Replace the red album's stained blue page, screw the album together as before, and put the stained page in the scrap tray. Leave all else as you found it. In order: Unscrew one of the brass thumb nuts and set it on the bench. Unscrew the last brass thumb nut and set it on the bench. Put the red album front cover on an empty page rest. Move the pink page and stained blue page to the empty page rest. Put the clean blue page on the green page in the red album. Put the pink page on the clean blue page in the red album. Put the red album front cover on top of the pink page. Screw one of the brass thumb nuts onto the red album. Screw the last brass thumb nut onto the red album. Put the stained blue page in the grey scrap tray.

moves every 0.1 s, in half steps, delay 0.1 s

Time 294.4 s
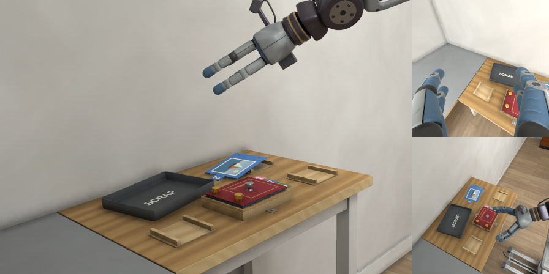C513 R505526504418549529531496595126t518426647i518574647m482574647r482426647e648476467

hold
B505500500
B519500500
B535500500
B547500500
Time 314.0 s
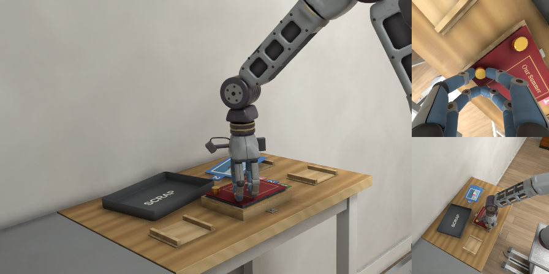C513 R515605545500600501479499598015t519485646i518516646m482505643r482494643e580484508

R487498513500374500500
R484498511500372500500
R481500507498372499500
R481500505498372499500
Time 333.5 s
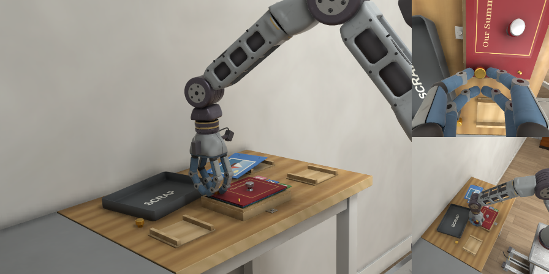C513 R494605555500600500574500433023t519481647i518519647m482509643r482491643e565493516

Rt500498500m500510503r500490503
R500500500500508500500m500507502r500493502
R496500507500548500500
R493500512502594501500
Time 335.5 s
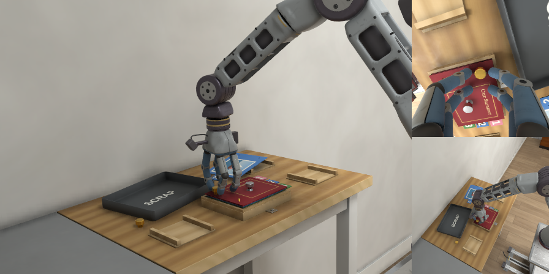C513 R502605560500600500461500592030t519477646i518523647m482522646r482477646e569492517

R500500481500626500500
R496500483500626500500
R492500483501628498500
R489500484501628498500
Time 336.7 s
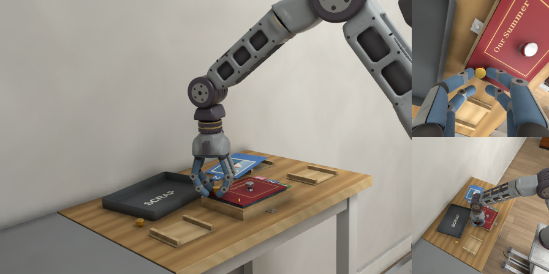C513 R496605554500600500596500472018t519483647i518517647m482516646r482484646e567492515

R502500501500492500500t500512495i500484493m500486494r500514494
R507500500500450500500t500522490i500471485m500474486r500526486
R516500500502404501500t500525487i500465481m500471483r500529482
R520498503502380501500t500523488i500467482m500479488r500521487
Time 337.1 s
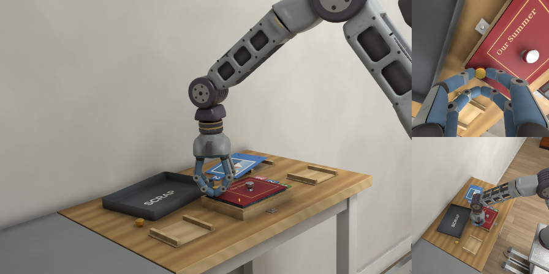C513 R497605554500600500600500495015t519485646i518516646m482506642r482495642e567492515

R519498507500374500500t500523489i500468483m500480489r500520489
R515498509500372500500t499522489i500469484m500481490r500519490
R513498513500372500500t499522490i500470485m500482491r500518491
R511498516500374500500t500521490m500483491r500517490
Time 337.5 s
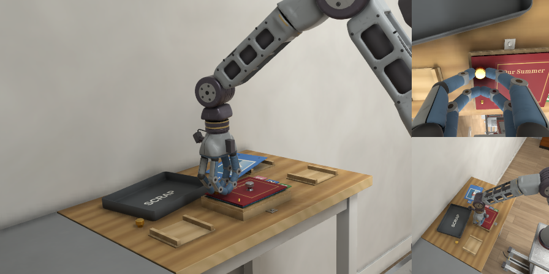C513 R501605555500600501567500574015t518485646i518516646m482505642r482495642e569491515

R507500519500374500500t500520491i500471486m500484491r500517491
R502500520500372500500i500472487m500485492r500516491
R497500520500372500500t500519491i500473487r500515492
R494498517500372500500t500518492i500473488m500486493r500514493
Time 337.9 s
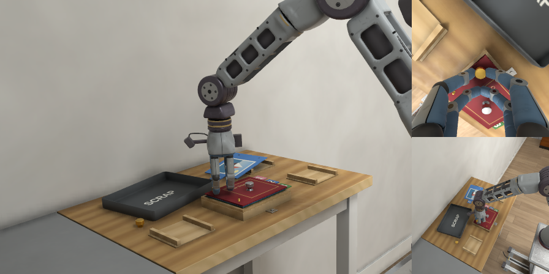C513 R502605559500600501484499599015t518485646i518516646m482505642r482495642e570491516

R490498517500372500500i500474488
R485498512500372500500m500487493
R482500510500374500500t500518492i500475488r500513493
R482498506500374500500t500517493i500475489m500488494
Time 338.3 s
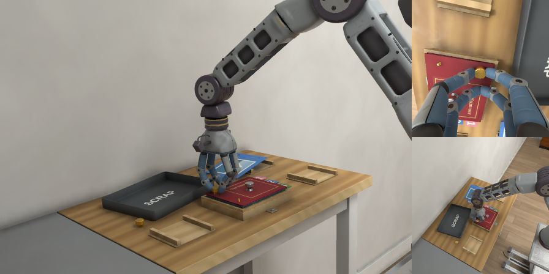C513 R500605562500600501413499549015t519485646i518516646m482506642r482495643e568492518

R482498503500372500500
R480500497500372500500
R481500493500372500500i500477490m500489495r500511494
R483498490500372500500t500516493m500490495r500511495
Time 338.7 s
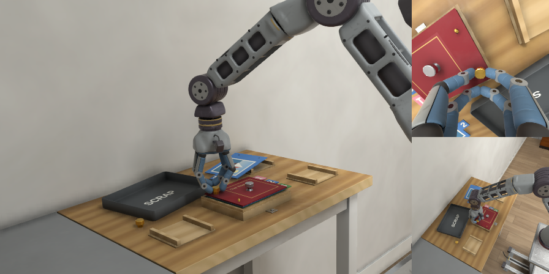C513 R496605563500600501407500463015t519485646i518516646m482506643r482495643e566494519

R487500487500374500500i500478490r500510495
R492500483500374500500t500515494i500479491m500491496
R495500481500372500500r500509495
R498500480500372500500
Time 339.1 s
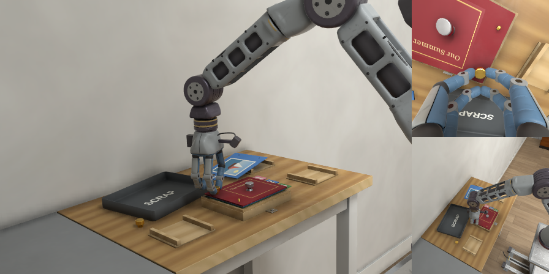C513 R493605560499600501471501404015t519485647i518516646m482506643r482495643e564495518

R503500480500374500500i500480492r500509496
R509500482500374500500
R509500485500380500500t500511496i500485494m500494497r500506497
R508500491500422500500t500504499i500495498m500498499r500502499
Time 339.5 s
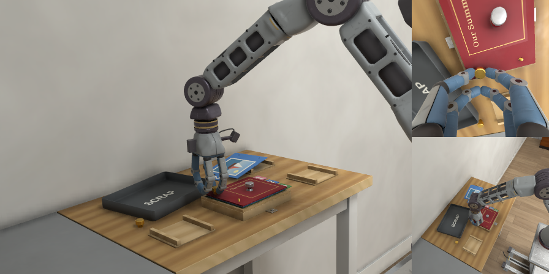C513 R494605556499600501556501417016t519484647i518516646m482506643r482494643e565494516

R503500495500468500500t500500499i500501500m500501500r500500499
Rt500499500r500499500
R500500500m500501500
Rt500499500i500501500r500499500
Rt500498500i500503500m500503500r500497500
Rt500494499i500506499m500509501r500491501
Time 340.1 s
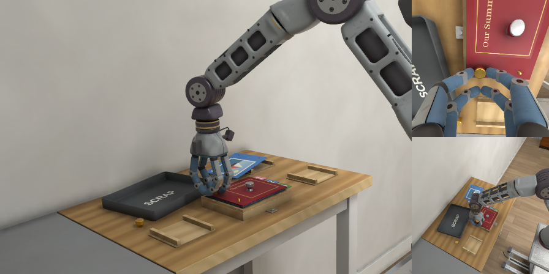C513 R494605555499600501574501433020t519482647i518518647m482508643r482492643e566493515

Rt500495500i500505500m500511503r500489503
Rt500498500i500502500m500510503r500490503
R499500502500508500500m500507502r500493502
R496500507500550500500
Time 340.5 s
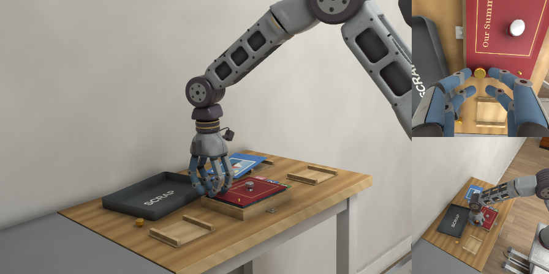C513 R494605555499600501574501433030t519477647i518523646m482518646r482482646e566493515

R493500512500596500500
R492500516500622500500r500498500
R496502518500626500500m500501500
R500502519500626500500
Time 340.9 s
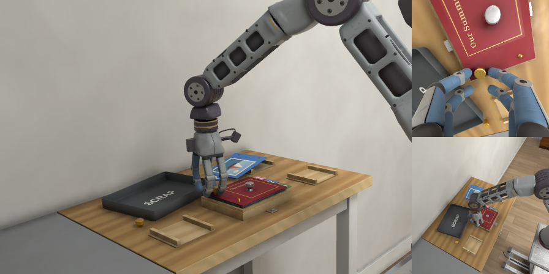C513 R493605557499600501528501404029t519477647i518522646m482522646r482478646e565494516

R503500518500626500500
R508498517500628500500
R512500515500628500500
R516500512500628500500
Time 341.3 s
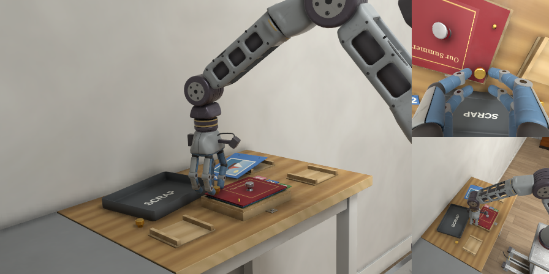C513 R494605561499600501443500418029t519477647i518522646m482522646r482477646e565495518

R516500508500626500500
R518500504500626500500
R519500500500628500500
R518500497500628500500
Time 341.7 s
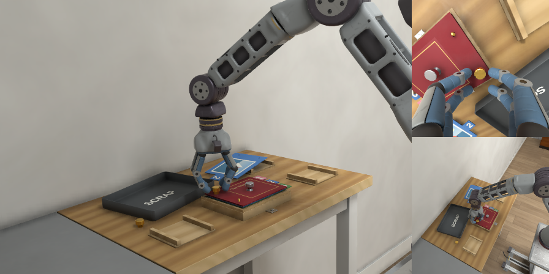C513 R497605563500600501400500493029t519477647i518522646m482522646r482477646e566494519

R517500492500626500500
R515500488500626500500
R514500485500628500500
R508500484500628500500
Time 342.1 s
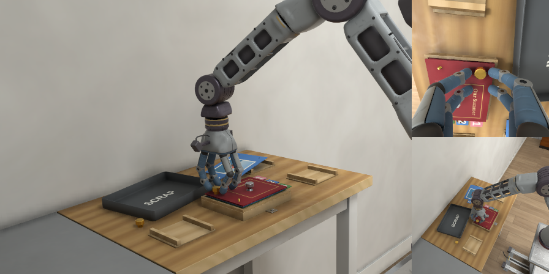C513 R501605561500600501433499574029t519477647i518522646m482522646r482477646e569492518

R504500482500628500500
R500500481500626500500
R497500482500626500500
R492500483500628500500
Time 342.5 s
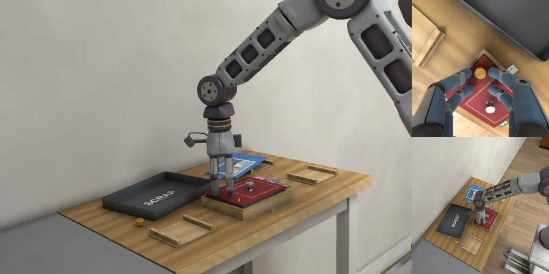C513 R502605558500600501516499599029t519477647i518522646m482522646r482477646e570491516

R489500484500628500500
R484500488500628500500
R482500491500626500500t500502500i500499500m500499500r500501500
R482500496500626500500t500506500i500496500m500496500r500505500
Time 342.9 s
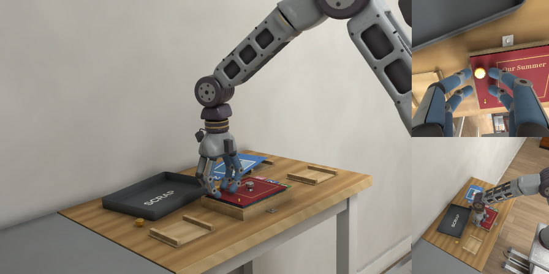C513 R500605555500600500587500549029t519477647i518522646m482522646r482477646e569491515

R482500498500618500500i500496500r500508500
R488500500500578500500t500506500i500496500m500496500r500504500
R494500501500532500500t500505500i500496500m500496500r500505500
Rt500500499i500496500m500496500r500504500
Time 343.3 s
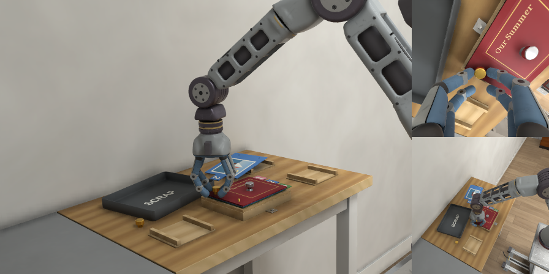C513 R496605554500600500597501475020t519483647i518518646m482519646r482483646e567492515

Ri500500501m500496500
R503500499500492500500t500512495i500487495m500488495r500511495
R507500500500450500500t500521492i500475488m500478489r500522489
R516500500502404501500t500526488i500467482m500473484r500527484
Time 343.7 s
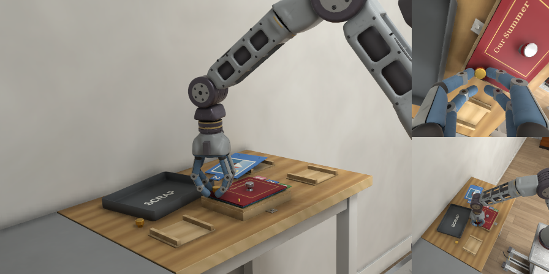C513 R496605554500600500597501474017t519484646i518517647m482512645r482489645e567492515

R520500503502380501500t500523489i500469483m500481489r500519489
R520500505500374500500t500520490i500472485m500484491r500516491
R517500510500372500500t499519492i500474487m500486493r500514493
R515500514500372500500t499518492i500475488m500487494r500513493
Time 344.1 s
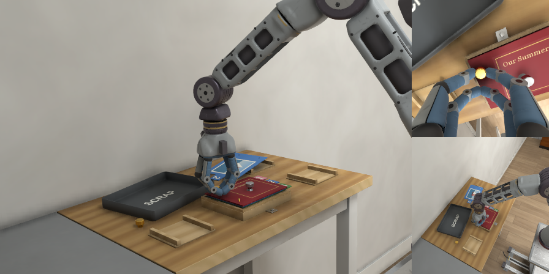C513 R499605555499600501588500547015t519486646i518516646m482506642r482495642e569491514

R511500516500374500500t500517493i500476489m500488495r500512494
R507500519501374498500t500517493i500477489m500489495r500511494
R502500520503372499500t500516493i500478490r500510495
R497500520500372500500i500479490m500490495r500509495
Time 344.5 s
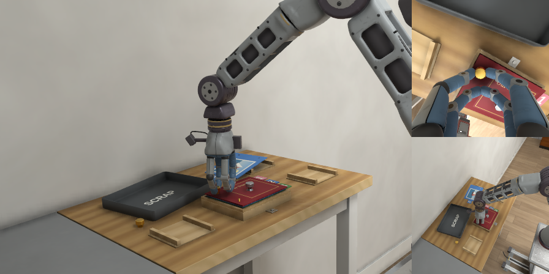C513 R502605558499600501518500598015t519485646i518516646m482506643r482495642e570491516

R493500519500372500500t500515494i500479491m500491496r500509496
R488500516500374500500i500480491r500508496
R485500512500374500500m500492496
R484500511500372500500t500514494
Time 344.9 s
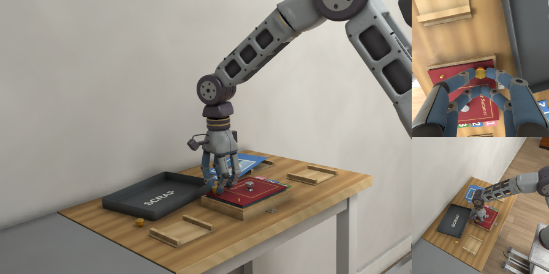C513 R501605561499600501434499575015t518485646i518516646m482506643r482495643e569492518

R482500506502372501500
R480500502502372501500
R480500497500372500500
R481500493500372500500
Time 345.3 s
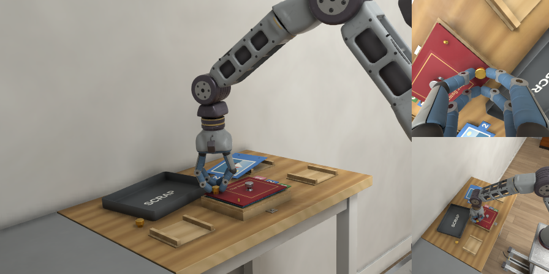C513 R497605563499600501400499496015t518485646i518516646m482506643r482495643e567494519

R484500488500374500500
R488500485500374500500
R490500482500372500500
R494500480500372500500
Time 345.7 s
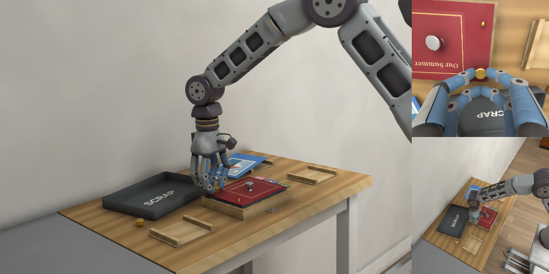C513 R494605561499600501441500419015t518485646i518516646m482506643r482495643e565495518

R498500480500374500500
R503500480500374500500
R507500481500372500500
R510500483500380500500t500510496i499485494m500494497r500506497
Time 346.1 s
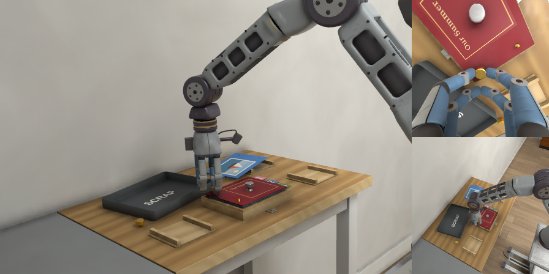C513 R493605557499600501526501403015t518485646i518516646m482506643r482495643e565494517

R509500489500422500500t500504499i500495498m500498499r500502499
Rt500500499i500501500m500501500r500499500
Rt500500499
Rt500500499i500501500
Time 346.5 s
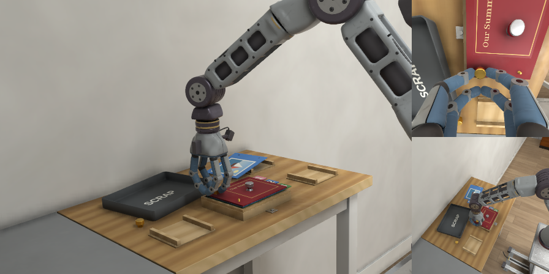C513 R494605555499600501574501433018t518484647i518517646m482507643r482494643e566493515

R500500500500500500500t500499500i500501500m500501500r500499500
Rt500498500i500503500m500503500r500497500
Rt500494500i500506500m500509501r500490501
Rt500495500i500504500m500511503r500489503
Rt500498500i500502500m500510503r500490503
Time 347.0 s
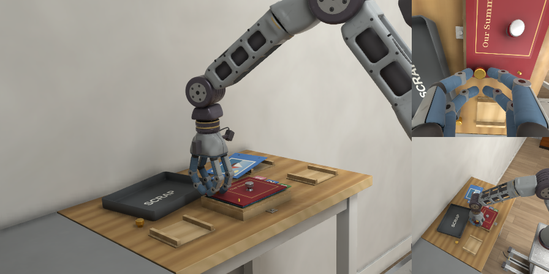C513 R494605555499600501574501433028t518478646i518522647m482513644r482487644e566493515

R499500502500508500500r500493502
R496500507500550500500m500504501
R493500512500596500500
R492500516500622500500
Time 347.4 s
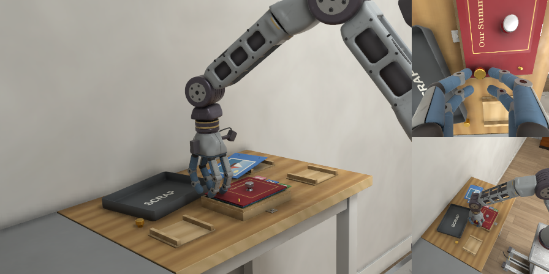C513 R494605556499600501548501413029t518478646i518523647m482522646r482479646e565494516

R494500517500626500500
R500502519500626500500
R505500519500628500500r500499500
R508500517500628500500
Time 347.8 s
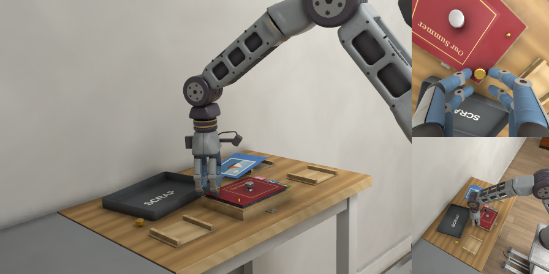C513 R493605560500600501473501404029t518478646i518523647m482522646r482478646e564495517

R512500515500628500500
R514500511499626502500
R518500509499626502500
R518500504500626500500
